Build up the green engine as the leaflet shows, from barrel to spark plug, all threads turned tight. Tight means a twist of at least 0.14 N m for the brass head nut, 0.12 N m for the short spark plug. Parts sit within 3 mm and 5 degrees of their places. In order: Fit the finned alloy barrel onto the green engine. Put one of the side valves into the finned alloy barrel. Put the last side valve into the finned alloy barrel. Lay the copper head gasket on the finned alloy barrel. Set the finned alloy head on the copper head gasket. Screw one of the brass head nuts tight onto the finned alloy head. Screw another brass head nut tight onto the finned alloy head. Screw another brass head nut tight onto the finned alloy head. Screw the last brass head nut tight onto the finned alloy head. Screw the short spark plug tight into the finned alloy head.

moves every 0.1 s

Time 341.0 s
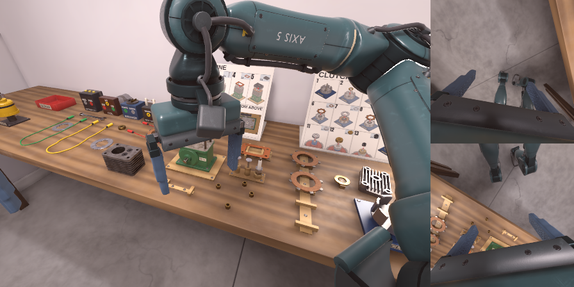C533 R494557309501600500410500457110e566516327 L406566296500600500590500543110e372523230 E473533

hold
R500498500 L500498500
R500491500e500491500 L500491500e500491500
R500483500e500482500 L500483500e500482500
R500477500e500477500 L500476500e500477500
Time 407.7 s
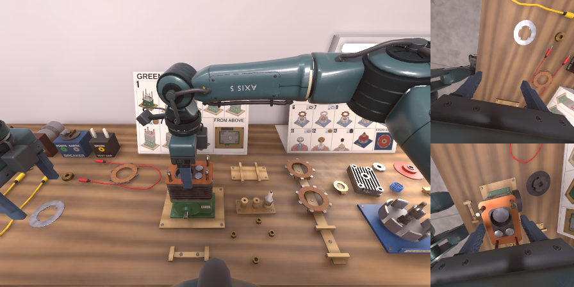C540 R485590328500600499502501600080e557527309 L409586310500600500504500600084e364538251 E500540

hold
hold
hold
R500489500
R502477500
R510469502500498500500
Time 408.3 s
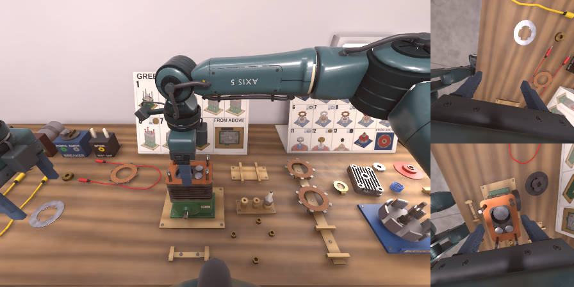C540 R486586328500600499502501600081e557524308 L409586310500600500504500600084e364538251 E500540

R521469504500495500508
R537480506500492500500
R549493508500488500500
R555500510500487499500e547501491
R556501509500487499500e546501488
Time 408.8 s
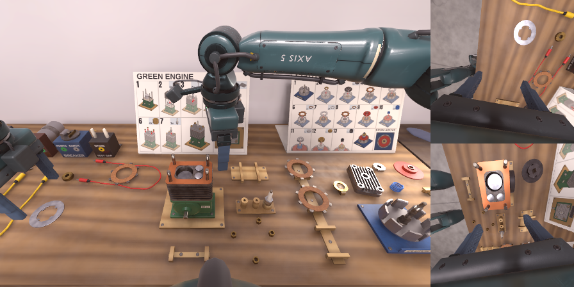C540 R506577331500600500485500599089e576521304 L409586310500600500504500600084e364538251 E500540

R555500509500487500500
R555500509500486500500
R555500510500486499500
R554500509500487499500
R555500509499487499500
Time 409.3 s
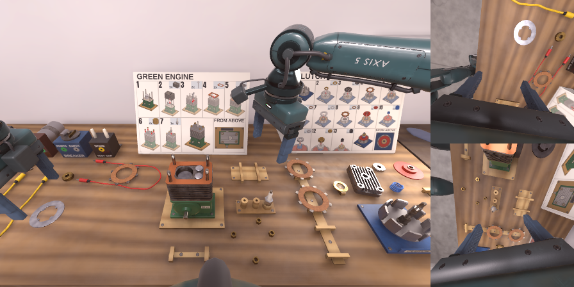C540 R535577335500600500461500592089e598525294 L409586310500600500504500600084e364538251 E500540

R555500509499487500500
R555500509500487500500e529505477
R555500509500486499500e526504477
R555499510500486499500e522506479
R555501509500487499500e520506479
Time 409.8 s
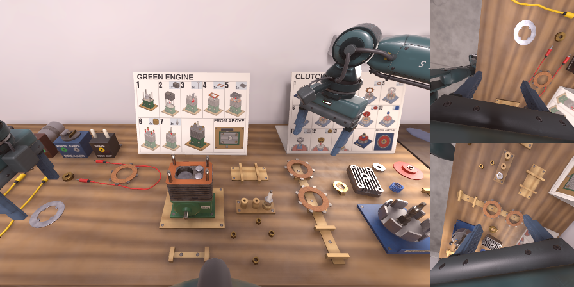C540 R565577339500600500440500580089e613529282 L409586310500600500504500600084e364538251 E500540

R555503509500487500500
R554505509500486500500
R553512509500485499500
R552519508500485499500
R548526508500485499500
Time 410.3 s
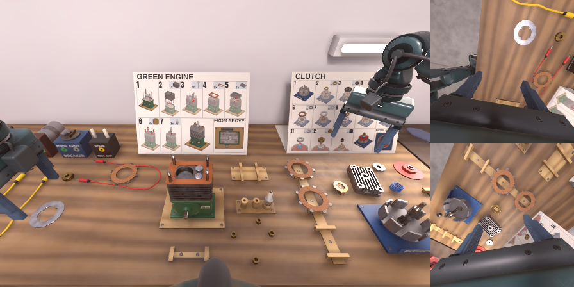C540 R593582343500600499421500562089e620533273 L409586310500600500504500600084e364538251 E500540

R544531507500485499500
R540537506500486500500
R536541506500486500500
R534541505500487499500
R530538505501488499500e498509504
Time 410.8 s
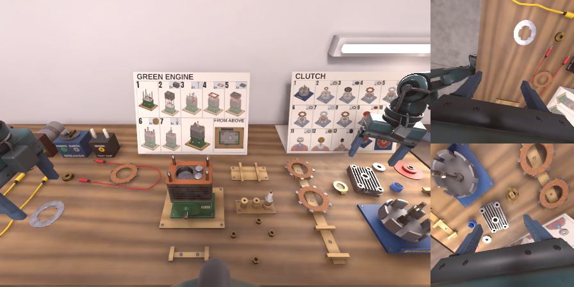C540 R613600345500600499409500542089e622541272 L409586310500600500504500600084e364538251 E500540

R522530504501490500500
R515520503500493500500
R509512501500496500500
R506508501
R504504501500499499500
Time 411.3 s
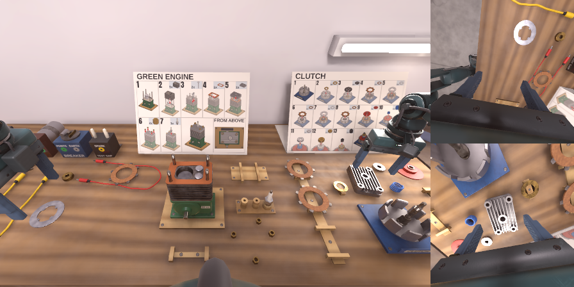C540 R623612347500600500404500529089e621544273 L409586310500600500504500600084e364538251 E500540

R502503501500499499500
hold
hold
hold
hold
hold
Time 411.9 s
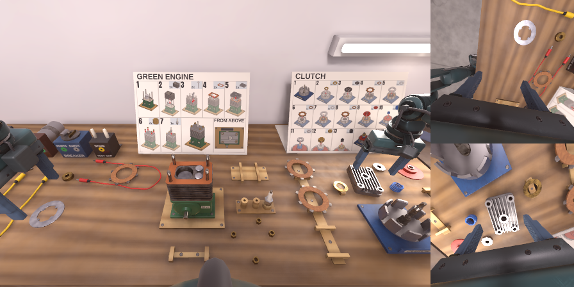C540 R623613347500600500404501528089e621544273 L409586310500600500504500600084e364538251 E500540

R500509500
R499518501500499501500
R499524502
R499524502
R499520501
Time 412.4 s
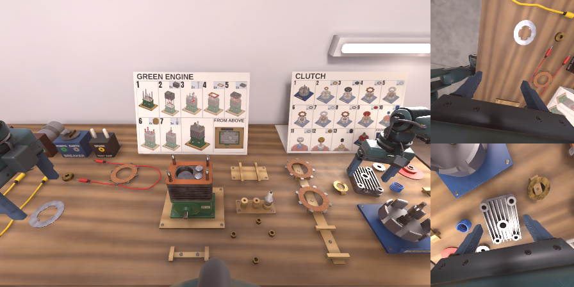C540 R623623347500600499404500527089e619547275 L409586310500600500504500600084e364538251 E500540

R500515500
R500510499
R500507500
R500505500
R500503500
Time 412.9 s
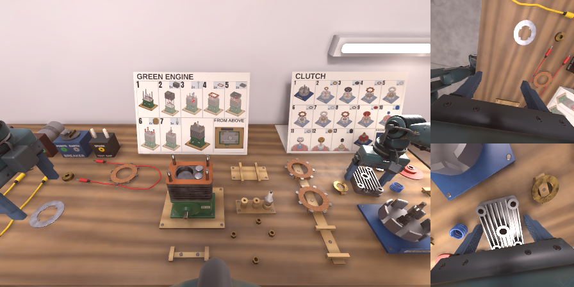C540 R623628347500600500404500527089e619550276 L409586310500600500504500600084e364538251 E500540

hold
hold
R500500500500500500476
hold
hold
hold
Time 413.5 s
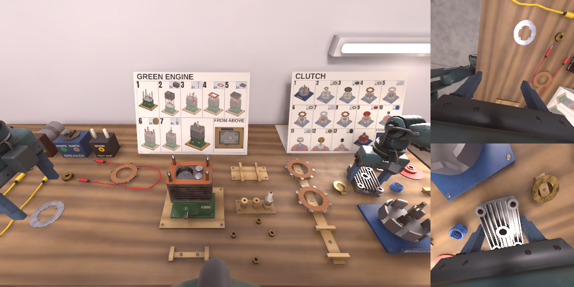C540 R623628347499600500404500527072e619550276 L409586310500600500504500600084e364538251 E500540

hold
hold
hold
R500500500500500500490
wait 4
R499489500500501500500
R498477500500502500500
R496462500501505500500
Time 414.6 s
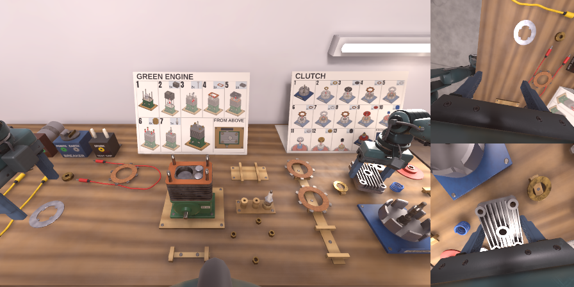C540 R622622347500600500404500529072e619548275 L409586310500600500504500600084e364538251 E500540

R494451499500509500500
R493446499500511500500
R493445499500512500500
R491445499500512500500e501480497
R487446499500513500500e499478499
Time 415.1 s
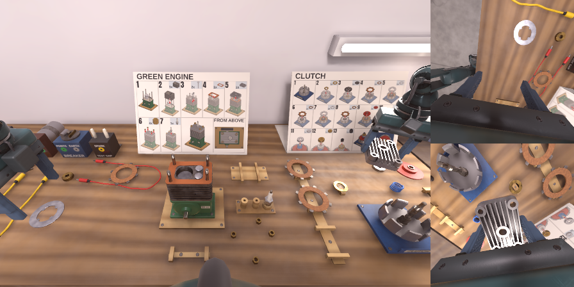C540 R618593347500600500413500549072e621538272 L409586310500600499504501600084e364538251 E500540

R479450497500513500500
R471455495500514500500
R461465493500515500500
R453475492500515501500
R449487491500513501500
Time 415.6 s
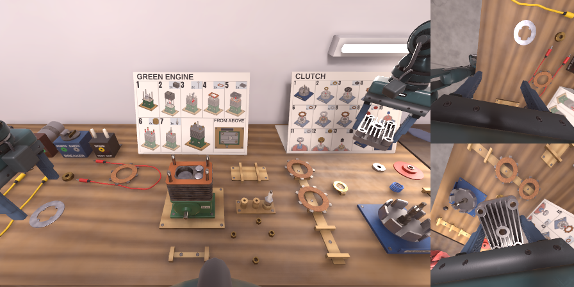C540 R599575344500600500428500570072e620531272 L409586310500600500504500600084e364538251 E500540

R447494491500512500500
R445498491500512500500
R445499491500512501500e489493513
R445500491500512501500e486493516
R446499490500512501500e484493517
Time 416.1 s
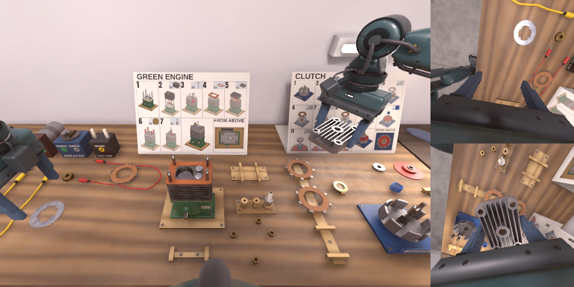C540 R570574340500600500445500584072e615528279 L409586310500600500504500600084e364538251 E500540

R446499490500512501500e481493519
R446499491500512500500e478491520
R446499491500512500500
R446499490500512501500
R446499490500512501500
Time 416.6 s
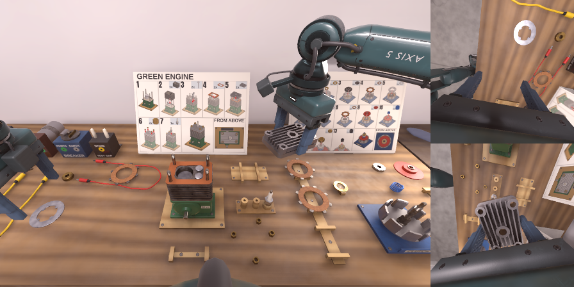C540 R541574335500600500465500594072e603524290 L409586310500600500504500600084e364538251 E500540

R446499490500512500500
R445499490500511500500
R445499490500511501500e461491518
R446499491500512501500e459490515
R447499491500512500500
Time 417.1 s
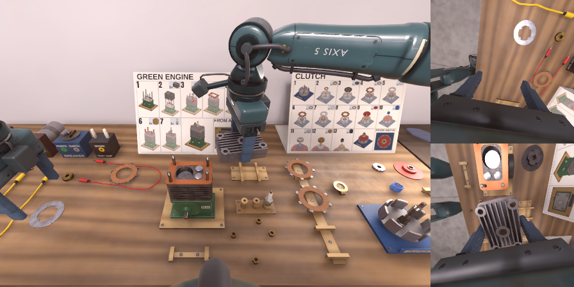C540 R512574331500600500486501599072e583520301 L409586310500600499504501600084e364538251 E500540

R449501491500511500500
R453501491501510501500
R465503493501508501500
R476503496500505500500
R486503498500503500500
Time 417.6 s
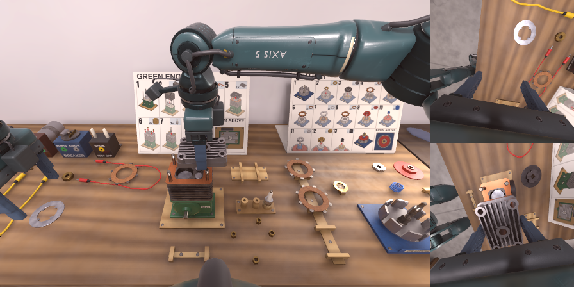C540 R493576328501600500500500600072e565519306 L409586310500600500504500600084e364538251 E500540

R491502498500502500500
R495501499
R497501500500501500500
R499500500
hold
hold
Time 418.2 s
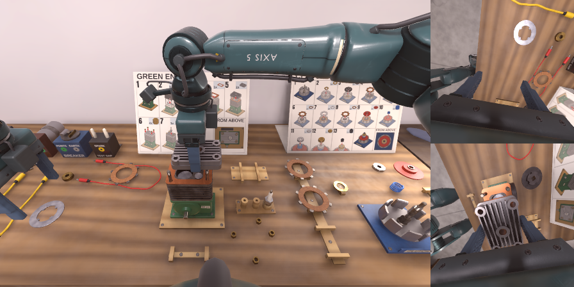C540 R491577328501600500503500600072e562520306 L409586310500600500504500600084e364538251 E500540

hold
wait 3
R494502500
R488504500
R486505499
R489504500500500501500
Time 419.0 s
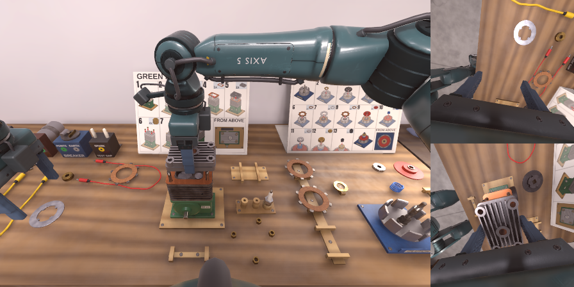C540 R487578328501600500503500600072e558520307 L409586310500600500504500600084e364538251 E500540

R494504500
R499504500
R500505499
R500505499
R500503500
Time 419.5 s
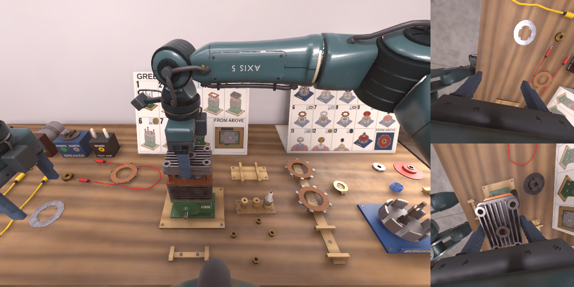C540 R485581328500600500503500600072e557522307 L409586310500600500504500600084e364538251 E500540

hold
hold
hold
R500506500
R500513500
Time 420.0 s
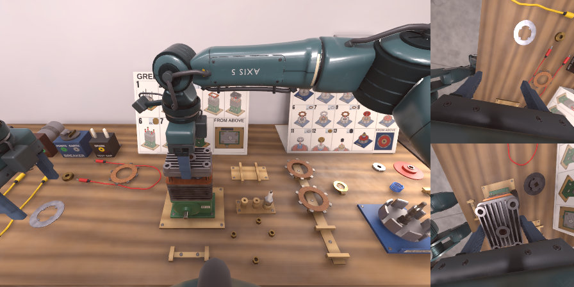C540 R485584328500600500503500600072e557523308 L409586310500600500504500600084e364538251 E500540

R500515499
R500511500
R500508500
R500506500
hold
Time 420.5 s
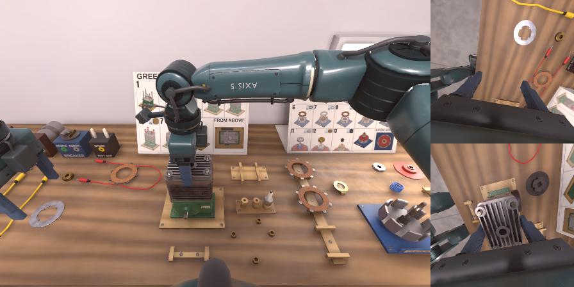C540 R485589328500600500503500600072e557526308 L409586310500600500504500600084e364538251 E500540

hold
R500501500500500500510
hold
hold
hold
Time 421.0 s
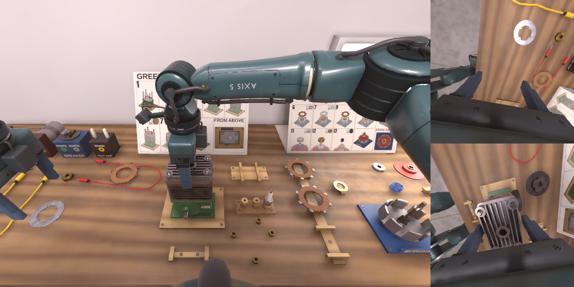C540 R485589328500600499502501600082e557526308 L409586310500600500504500600084e364538251 E500540

R500498500
R500489500
R502478499500499500460
R509469493500491500460
R518467486500480500460e521481494
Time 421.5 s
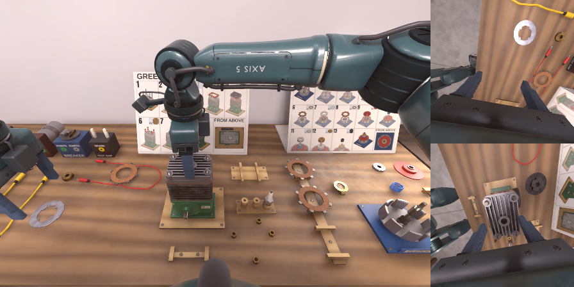C540 R488579326500600500493500600065e559522307 L410586310500600500504500600084e364538251 E500540

R528472479500469500460
R535480474500462500464
R536487473500459500500
R533493475500459500500
R528502478499459499500
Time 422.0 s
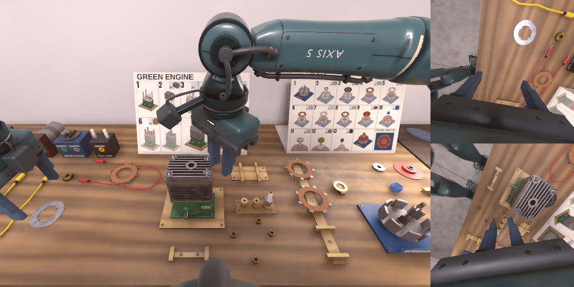C540 R504571312499600501430499572024e577519303 L409586310500600500504500600084e364538251 E500540

R523512482499458499500
R517524488500458499500
R512533492500458500500e512520500
R506542495500458500500
R503547498500458500500
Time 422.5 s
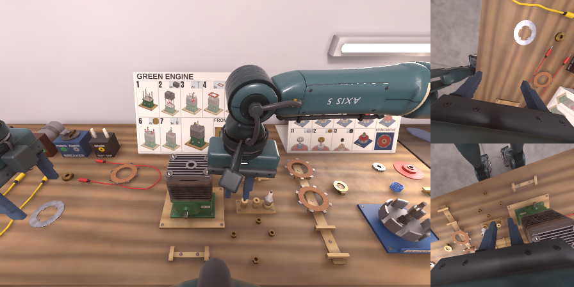C540 R511587307500600500400500502024e586529302 L409586310500600500504500600084e364538251 E500540

R502550499500458499500
R501550499500459499500
R501548498500460500500
R501545499500463500500
R501535500500471500500
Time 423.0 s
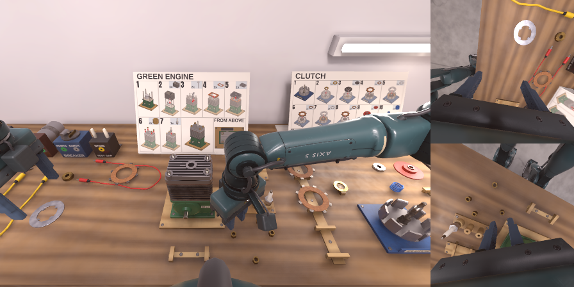C540 R512612306500600499423500436024e586544304 L409586310500600500504500600084e364538251 E500540

R501525500500479500500
R501515499501487500500
R500509499501492500500
R500505500500495500500
R500504500
